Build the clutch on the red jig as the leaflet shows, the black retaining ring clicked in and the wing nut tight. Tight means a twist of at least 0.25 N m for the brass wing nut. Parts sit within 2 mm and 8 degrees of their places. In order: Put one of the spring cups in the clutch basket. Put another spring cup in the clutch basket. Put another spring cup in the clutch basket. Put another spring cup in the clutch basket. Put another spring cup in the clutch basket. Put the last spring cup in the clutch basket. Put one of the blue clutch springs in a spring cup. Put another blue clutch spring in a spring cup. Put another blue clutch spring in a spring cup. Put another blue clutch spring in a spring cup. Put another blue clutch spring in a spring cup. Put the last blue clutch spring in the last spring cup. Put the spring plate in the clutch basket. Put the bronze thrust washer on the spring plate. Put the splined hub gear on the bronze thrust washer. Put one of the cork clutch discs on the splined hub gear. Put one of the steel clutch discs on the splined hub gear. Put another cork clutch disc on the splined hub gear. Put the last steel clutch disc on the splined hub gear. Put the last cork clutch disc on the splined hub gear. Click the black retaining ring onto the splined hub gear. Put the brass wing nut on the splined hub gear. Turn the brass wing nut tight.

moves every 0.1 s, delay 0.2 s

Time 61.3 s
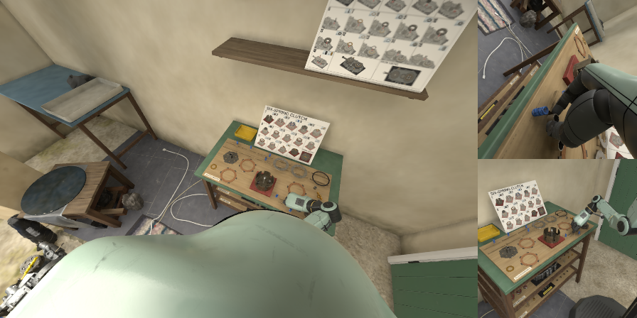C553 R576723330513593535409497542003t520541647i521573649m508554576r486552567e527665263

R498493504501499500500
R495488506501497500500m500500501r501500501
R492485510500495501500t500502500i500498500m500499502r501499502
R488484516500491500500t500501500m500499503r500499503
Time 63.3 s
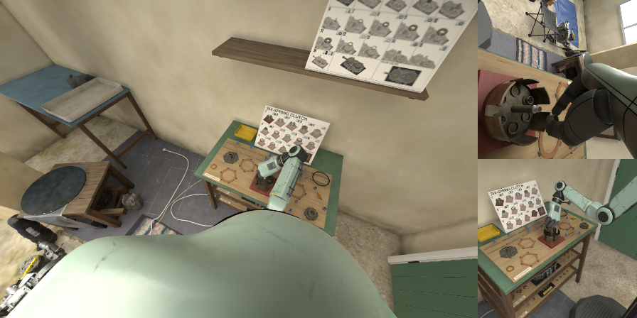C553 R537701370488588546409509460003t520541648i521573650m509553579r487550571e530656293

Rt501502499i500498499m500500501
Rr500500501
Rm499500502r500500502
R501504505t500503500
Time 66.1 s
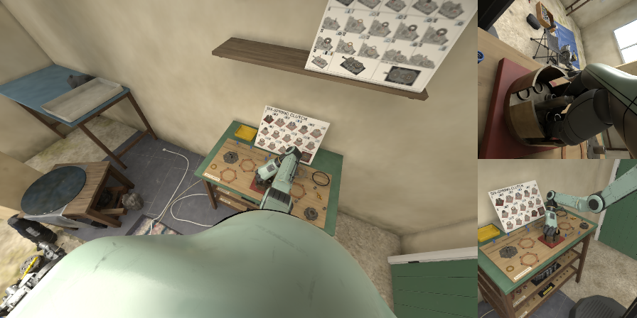C553 R537718371477593530416497446003t520541649i521573649m508553581r487550573e536646308

hold
hold
hold
R497513497
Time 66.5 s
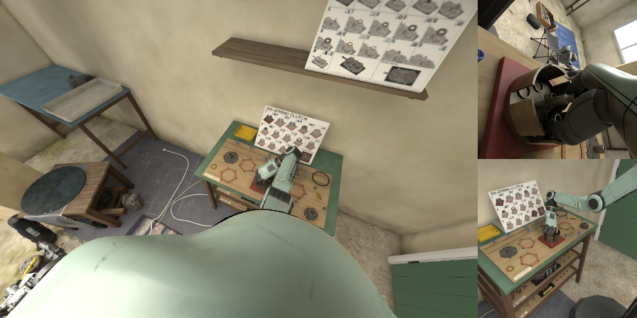C553 R537718372478593530416497446003t520541649i521573649m508553581r487550573e537645308

R497512497
R497513496
R497513495
R497514495
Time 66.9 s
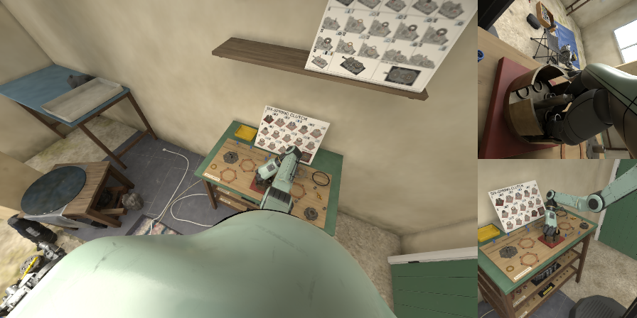C553 R537718372478593530416497446003t520541649i521573649m508553581r487550573e537645308

hold
R498515497
R498516497
hold
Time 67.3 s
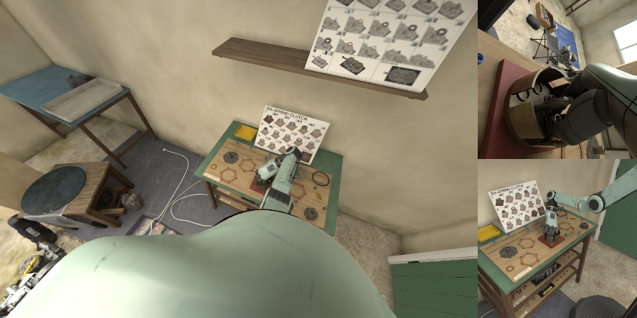C553 R537718371477593530416497446003t520541649i521573649m508553581r487550573e536646307

hold
hold
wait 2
R496513496
hold
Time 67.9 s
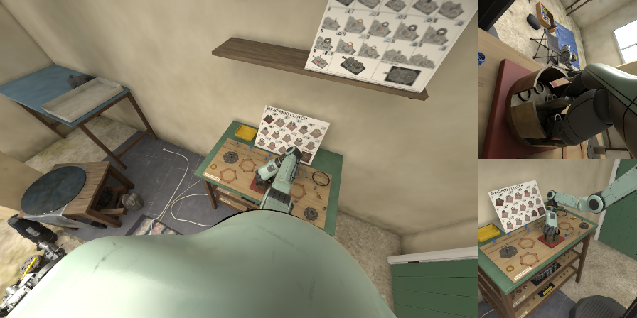C553 R537718371477593530416497446003t520541649i521573649m508553581r487550573e537646307

hold
hold
Ri500498500
Rt500501500i500499500
Rt500499500i500500499
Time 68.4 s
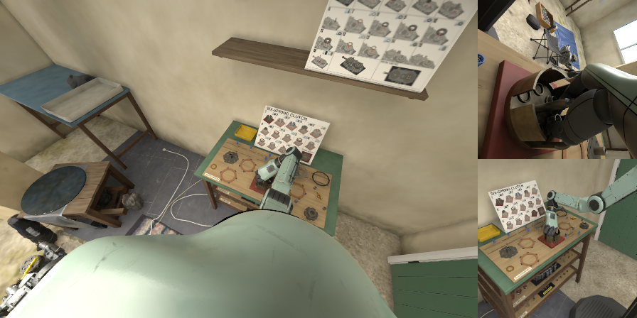C553 R537718370477593530416497446003t520541649i521573649m508553581r487550573e536646307

Ri500501500
Rt500499500i500501500
Rt500499500i500501500
hold
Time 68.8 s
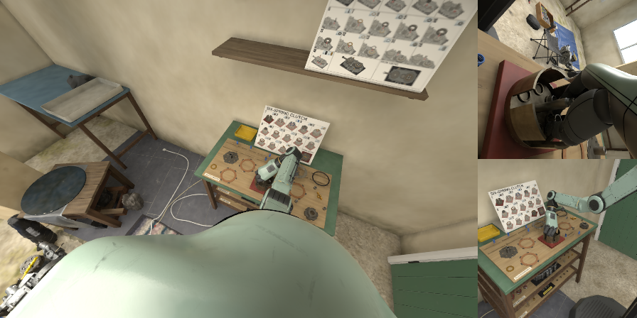C553 R537718370477593530416497446004t520540649i521573649m508553582r487550573e536646307

hold
R497512498i500499500
R498508498497500502500t500498500i500500501m500500502r500499503
R499502499m500499504r500499505
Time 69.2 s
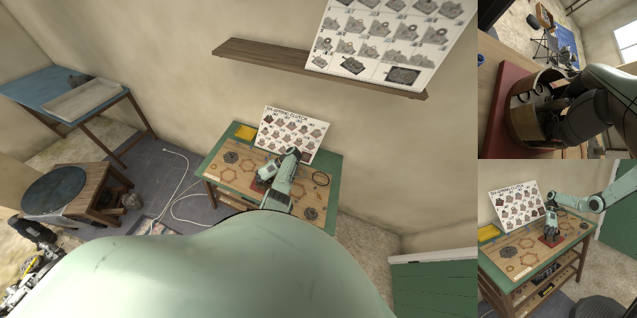C553 R537718370477593530416497446005t520539649i521574649m508553582r487550573e536646307

R500495500500502500500t500498500i499501501m500500506r500499505
R501489502503504499500m500499504r500499504
R501482499506506498500m500500503
R503478499509509496500m500500502r500500501
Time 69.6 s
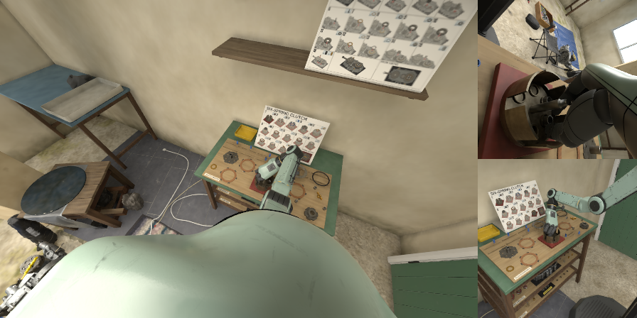C553 R537714370478592532415498447007t519537649i521575650m508552586r487549577e535648305

R507476495509511496500
R513474490509513498500
R523482485507514500500
R532495479503515501500m500500501
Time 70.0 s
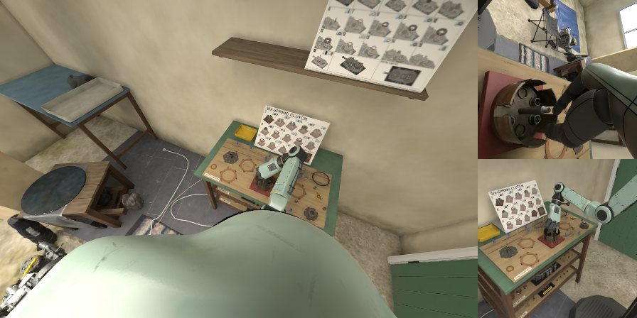C553 R539703368488589544409508459008t519537649i521575651m508552589r487548579e531656292

R538508476499514502500
R540516476496513503500
R540520476494512504500
R540521477494511504500i500501500
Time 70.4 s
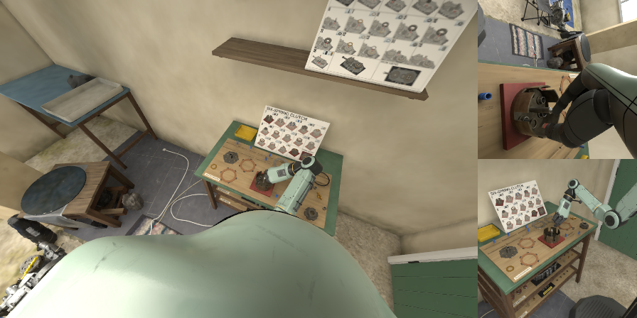C553 R550698360497586551403510478008t519537649i521575651m508552589r487548579e531660281

R540521477494510504500
R540521476494510504500
R538520477495509503500
R533518480496508503500
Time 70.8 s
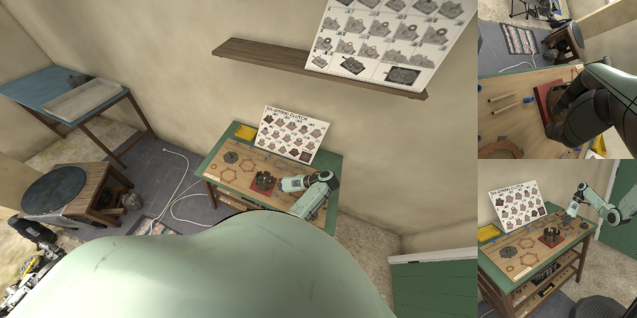C553 R569707346500590543400501496008t519537649i521576651m508552590r487548579e537660278

R527516484497507502500
R521513489498506500500
R513509494499504499500
R506505499
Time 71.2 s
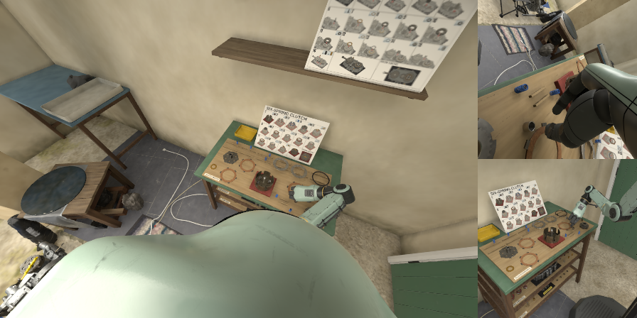C553 R583714336500592538400496509008t519537649i521576651m508552590r487548579e544657276

hold
hold
hold
hold
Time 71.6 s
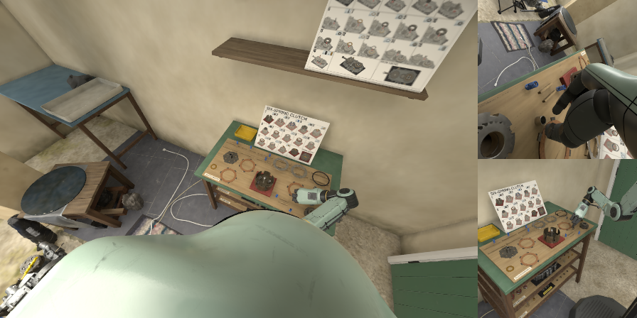C553 R587716334502593538401497512008t519537649i521576651m508552590r487548579e545657275

hold
R502503503
hold
hold
R502504502500501500500i500499500
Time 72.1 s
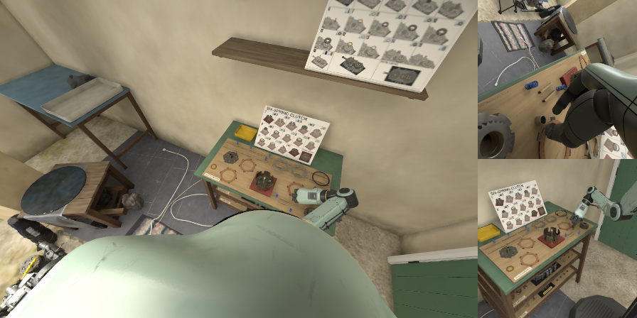C553 R587716334502593537401497512008t519537649i521576651m508552590r487548579e546657275

R501508502500508501500t500497500i500502500
R499512502500514501500
R499514502500512500500
R500515502500507499500
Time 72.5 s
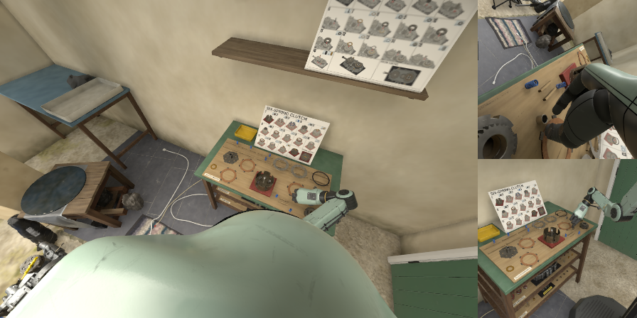C553 R587717334503593537402496517009t519536649i521576651m508552590r487548579e544658274

R501514502
R501510502
R502506502
hold
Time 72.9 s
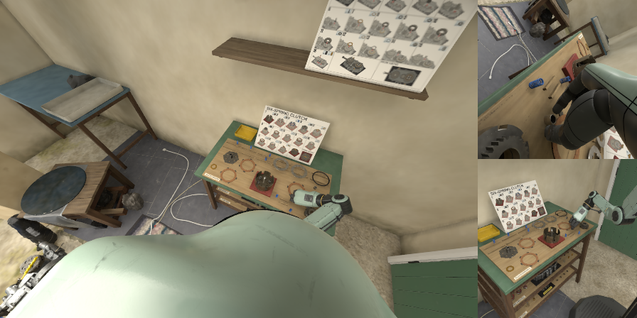C553 R586722334508593536404497529012t519534649i521578651m508552590r487548579e541660272

R501503502
hold
Rt500503500i500497500
Rt500506500i500494500
Ri500493500
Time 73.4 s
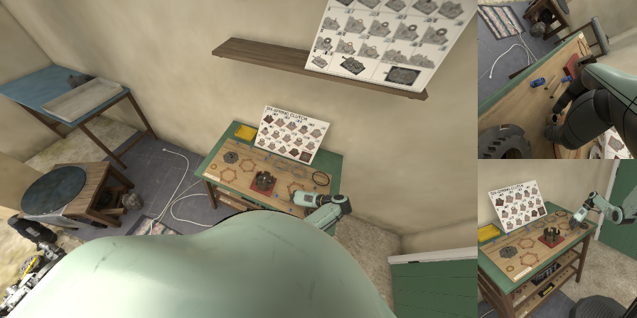C553 R586723334508593536404497529012t519534649i521578651m508552590r487548579e541660272

Rt500505500i501493500
Rt500502500i500497500
Rt501504499i501495498m500500499
Rt501506498i501493497m500499496r500500497
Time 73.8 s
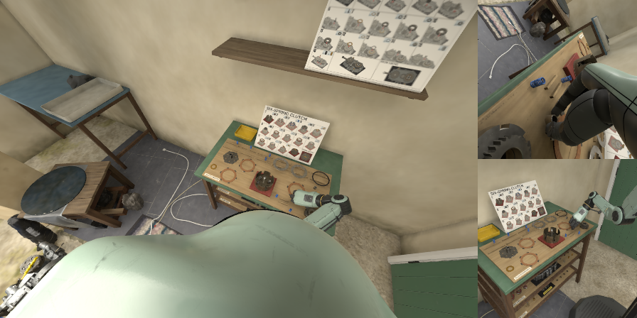C553 R586723334508593536404497529004t519539649i521571651m508552590r487548579e541660272

Ri501494498r500500496
Rt501508498i501493498m500500496
Rm500500496r500500497
R501502502m500500496r500500497
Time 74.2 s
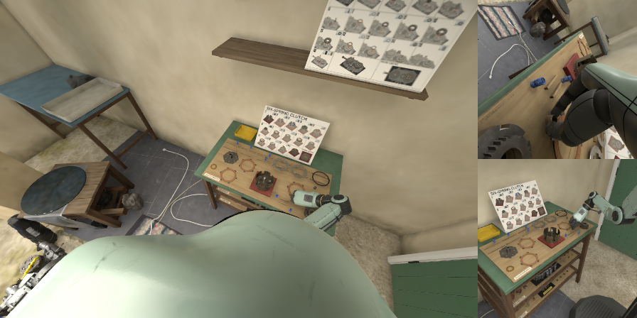C553 R586723334508593536404497529003t519539649i521570650m508552587r487548577e541660272

R500498504
R497493506500501501500m500500497r500501497
R494489508
R490487511500501500500m500501498r500501498
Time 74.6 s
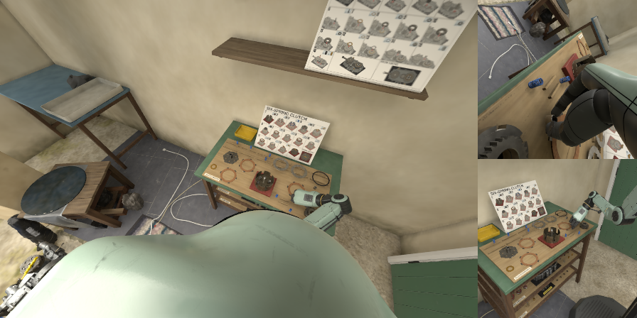C553 R586721335508593536404497529002t519539649i521570650m508552582r487548573e541660272

R485487516500502500500
R480486520500502500500
R476484524500503500500
R473483527501504501500
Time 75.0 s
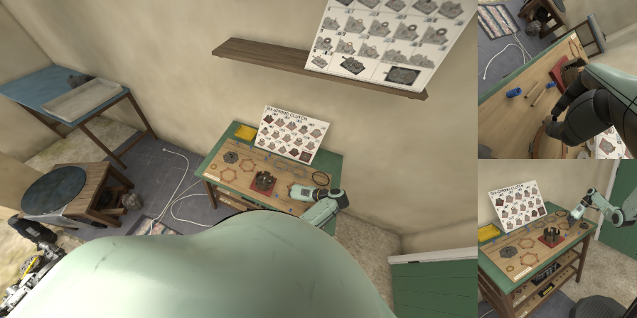C553 R580714340509593536405497532003t519539649i521570650m508553580r487550571e537661272

R470481530501504501500
R466481533500504500500
R464485535500504500500
R463489536501505501500
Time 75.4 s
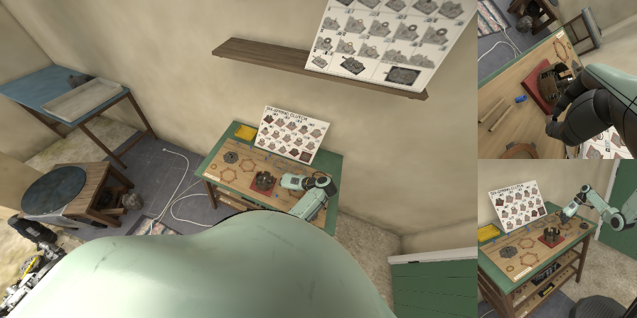C553 R567705352511593535407497537003t519539649i521570650m508553580r487550571e531663272

R466497533501504501500
R470504529501503501500
R477507524501503501500
R484507518
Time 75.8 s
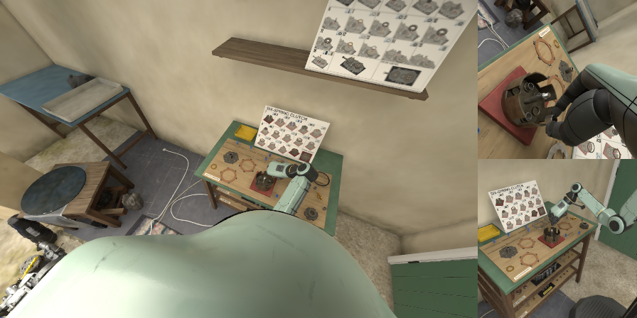C553 R551701366514593534410498543003t519539649i521570650m508553580r487550571e525663275

R492506510
hold
hold
R501503503
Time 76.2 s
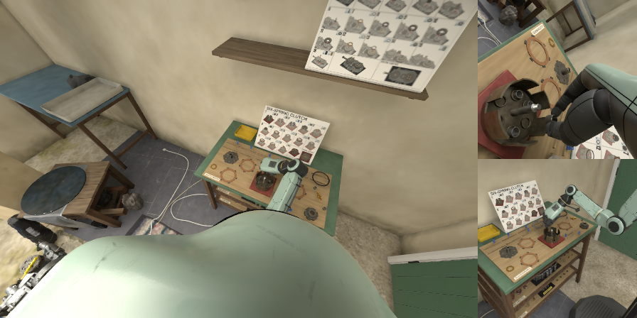C553 R545702371514593534411497545003t519539649i521570650m508553580r487550571e523663277

R500504503
R500507503500501500500
R500511502
R500515502
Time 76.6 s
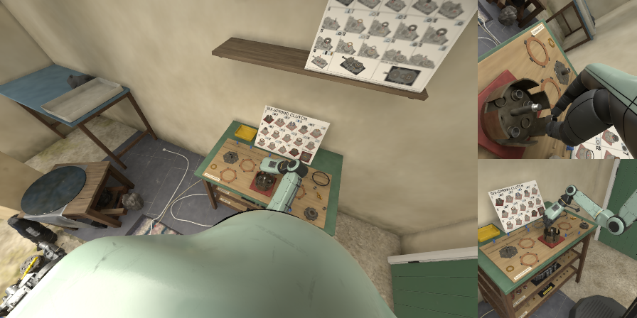C553 R545702372514593535411497545003t519539649i521570650m508553580r487550571e523663277

R500518502
R500520503
R501519503
R501517502
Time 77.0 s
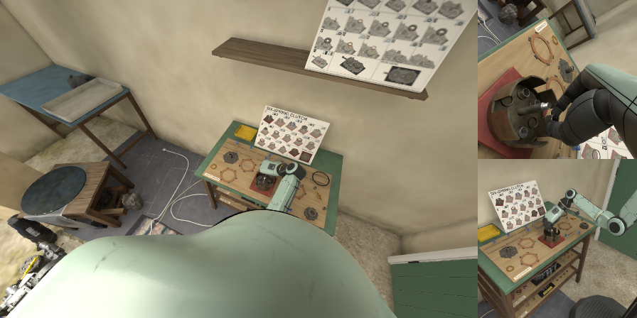C553 R544708371514593535411496546003t519539649i521570650m508553580r487550571e522663276

R500515502
R500514502
R501512503
R501510503
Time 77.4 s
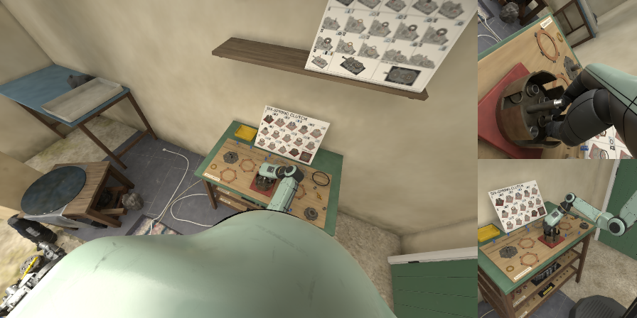C553 R544714371514593535411496546003t519539649i521570650m508553580r487550571e522664275

R501508503
hold
hold
hold
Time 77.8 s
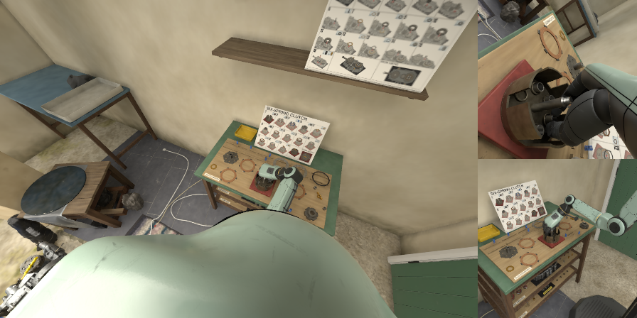C553 R544717371514593535411496546003t519540649i521570650m508553580r487550571e522664275

hold
R500504502
hold
R500504503
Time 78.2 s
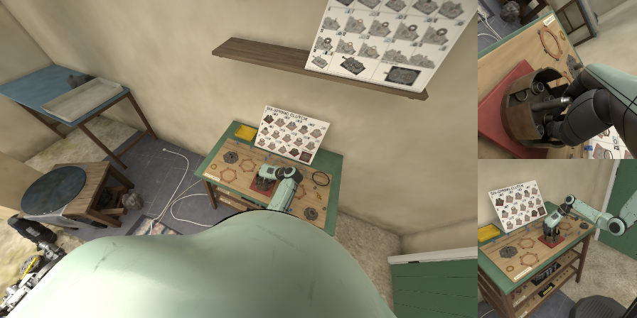C553 R544717372514593535411497546003t519540649i521570650m508553580r487550571e522664275

hold
hold
hold
Rt501504499i500497499
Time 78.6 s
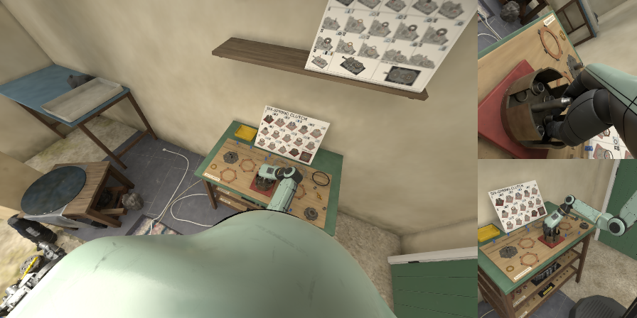C553 R544717372514593535411497546003t519540649i521570650m508553580r487550571e522664275

Rt499500500i500499500
Rt500499500i500501500
Rt500499500
Rt500499500i500501500
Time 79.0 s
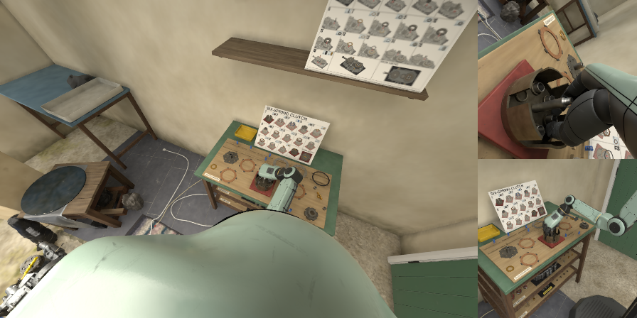C553 R544717372514593535411497546004t519539649i521571651m508553580r487550571e522664275

Rt500499500i500501500
Rt500497500i499504500
Ri499503500
Rt501499500i500503500m500500503r500499504
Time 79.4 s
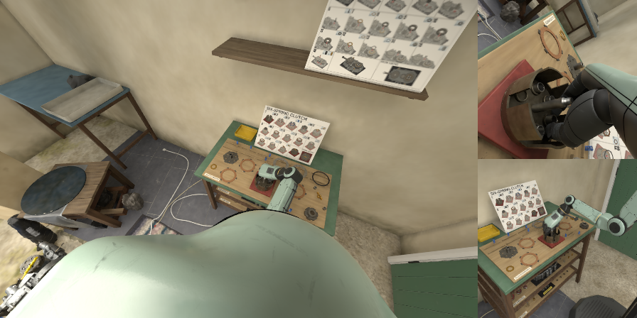C553 R544717372514593535411497546006t519537649i521572650m508553580r487550571e522664275

Rt501501500r500499506
Ri500501500r500499507
Rm500500503r500500505
R501501502
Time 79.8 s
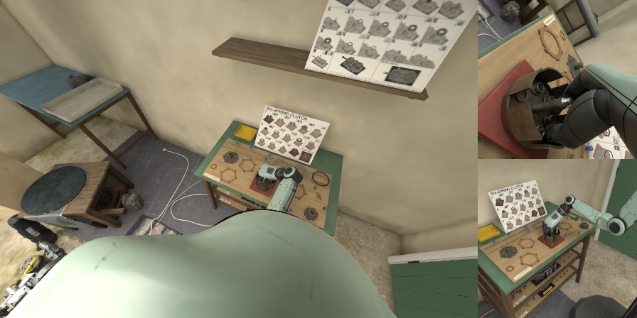C553 R544717372514593535411497546009t519536649i521576650m508553582r487549575e522664275

R501496502m500500503
R500491502m500500503r500500501
R500486502
R503481501500501500500m500500503
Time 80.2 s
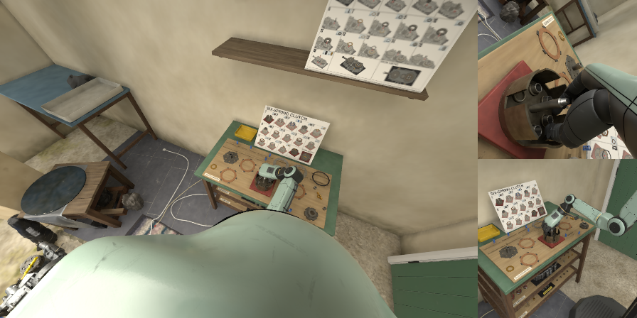C553 R544715371514593535411497546009t519536649i521576650m508553586r487549579e522664275

R507477500500502500500
R514480495500506500500m500500502
R524487489500512500500
R529495484500515500500
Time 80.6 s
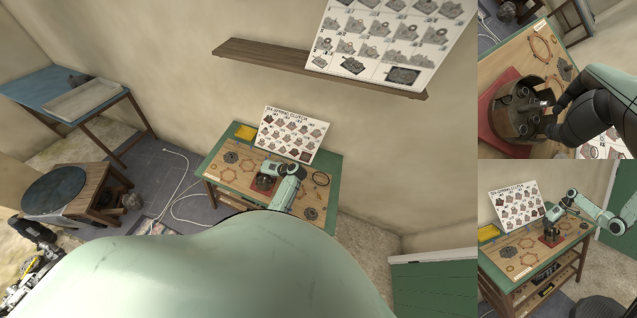C553 R546705370515593535412497548009t519536649i521576650m508552589r487549580e522664275

R531501483499517500500
R532505484499518500500
R531508484500518500500
R530508485500518500500
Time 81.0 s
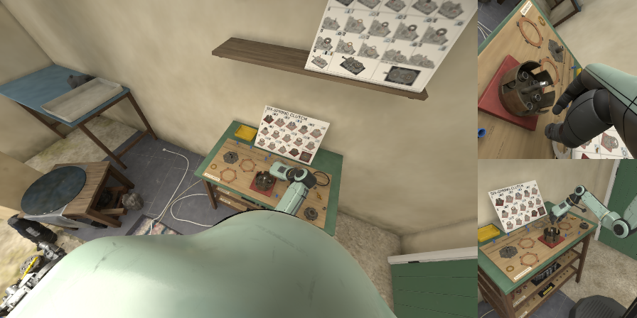C553 R559702362523593530426496568009t519536649i521576650m508552589r487549580e521665269

R529508485500517499500
R529508485499517499500
R529508486499518499500
R528508486500518499500
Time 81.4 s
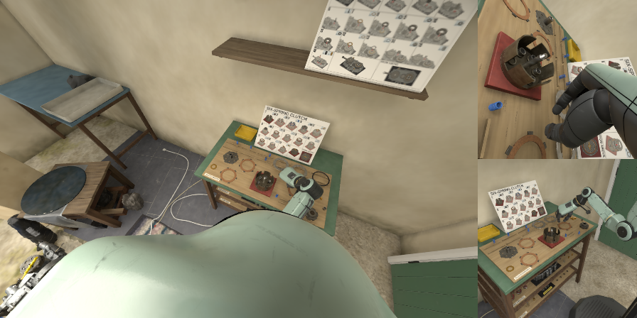C553 R571704355529593524444496583009t519536649i521576650m508552589r487549580e519666264

R528507486500518499500
R529507486500518499500
R528508486499518500500
R528509485499518500500
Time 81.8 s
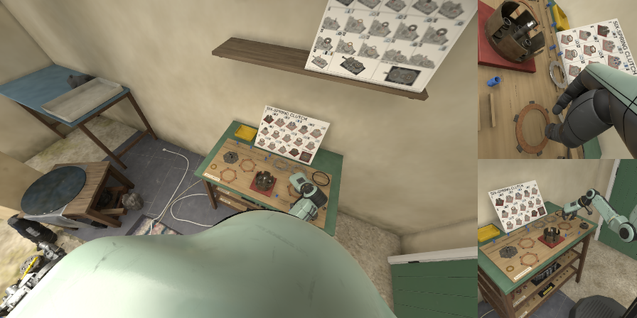C553 R584706347534593515469496595009t519536649i521576650m508552589r487549580e517667260

R529508485500517499500
R530508485500517499500
R530509485499518499500
R531510485499518499500
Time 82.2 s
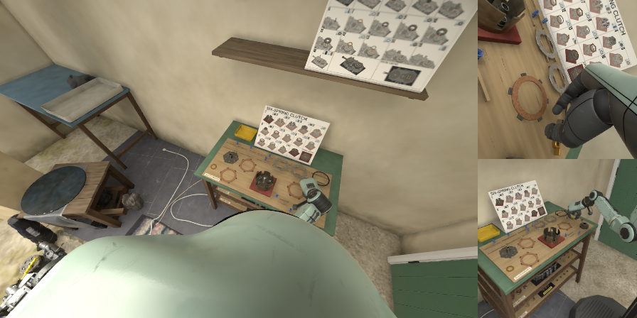C553 R599709338537593504499496600009t519536649i521576650m508552589r487549580e517667259

R532511484499518500500
R533512484499518500500
R533512484500516499500
R528512486500514499500
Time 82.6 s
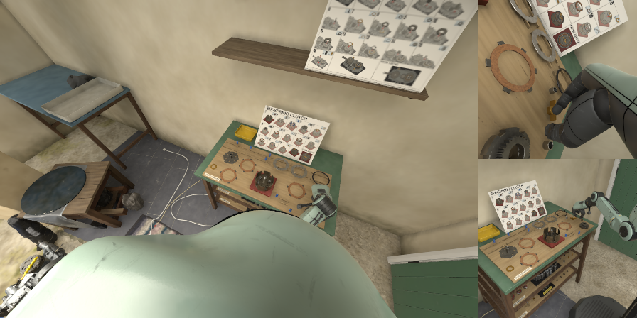C553 R613712330536593493527497596009t519536649i521576650m508552589r487549580e519666260

R522511489499511499500
R514508495499506499500
R506505499
hold
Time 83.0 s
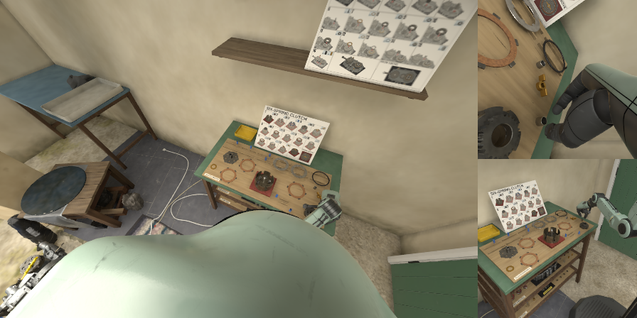C553 R624716323534593486544497590009t519536649i521576650m508552590r487549580e523666262

R500503501500501500500
hold
hold
R500509504t500498500i499502500
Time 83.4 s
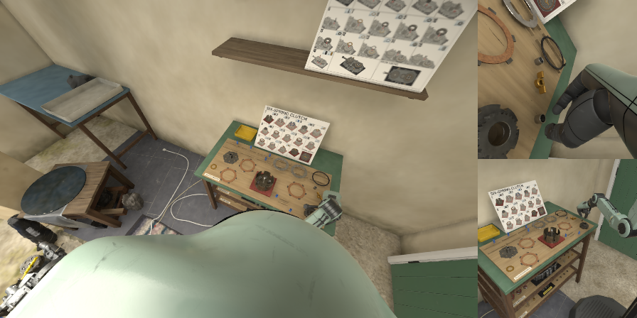C553 R624716323534593486546496589009t519536649i521576650m508552589r487549580e524666262

R499514505
R500515503
R500514502
R501512502
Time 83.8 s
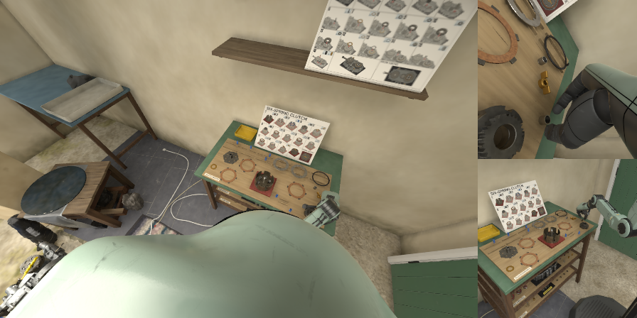C553 R624719324534593486546497589011t519535649i520577650m508552590r487549580e524666262

R501510502
hold
R500504502
hold
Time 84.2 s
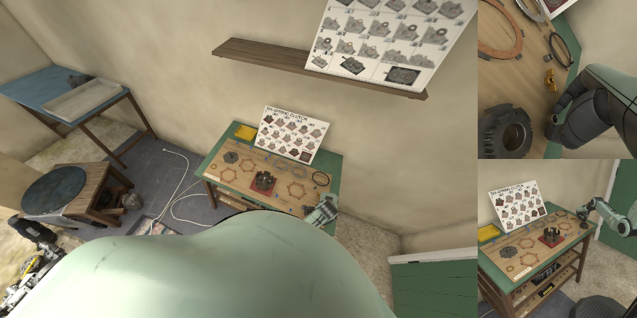C553 R624723324534593486546497589011t519534649i520578650m508553590r487549580e524665263

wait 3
R501502501
hold
hold
R500503501
hold
hold
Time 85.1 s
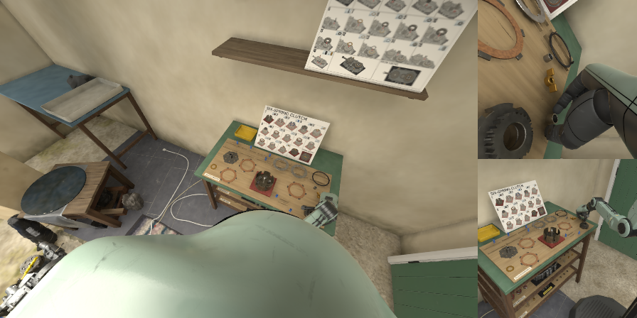C553 R624723324534593486546496589011t519534649i520578650m508552590r487549580e524665262

Rt500505500i500495500
Rt500506500i501493500
Rt500506500i501493500
Rt500505500i501494500
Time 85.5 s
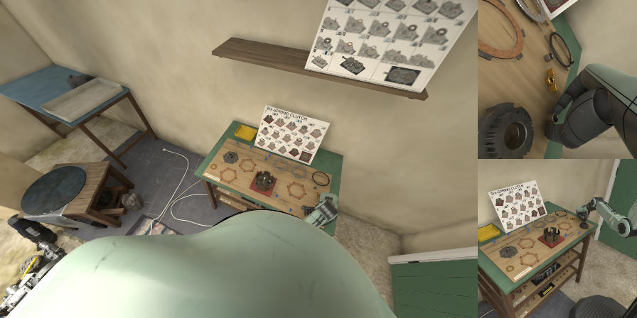C553 R624723324534593486546496589010t519535649i520577651m508552590r487549580e524666262

Rt500503499i500496499
Rt501506498i501493498m500500497r500500497
Ri501493497m500499496r500500496
Rt501508498i501492498
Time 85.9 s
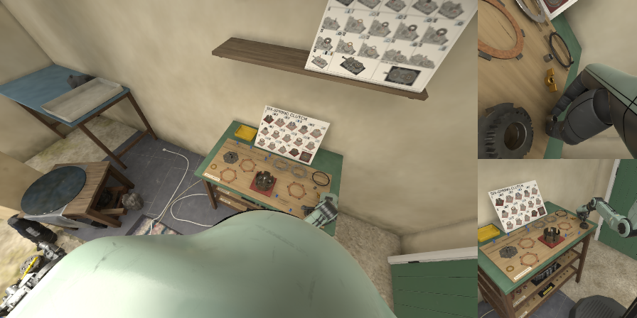C553 R624723324535593486546496589003t519540649i521571651m508552590r487549580e524666262

Rm500500496r500500497
Rm500500496r500500497
R500500502
R498496503m500500496r500501497
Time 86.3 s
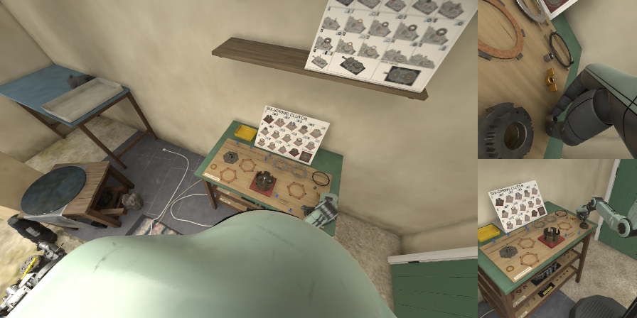C553 R624723324534593486546496589002t519540649i521570651m508552584r487549575e524666262

R494492504499501500500
R490490506499502500500
R485489509500503500500m500501499r500501498
R480489511500504500500
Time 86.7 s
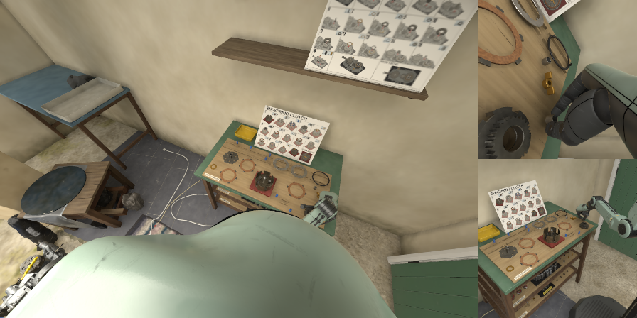C553 R622721324534593485546497589002t519540649i521570651m508552580r487550572e522666262

R475490513500505500500
R470490514499505500500
R466488517499506501500
R462487519500508501500
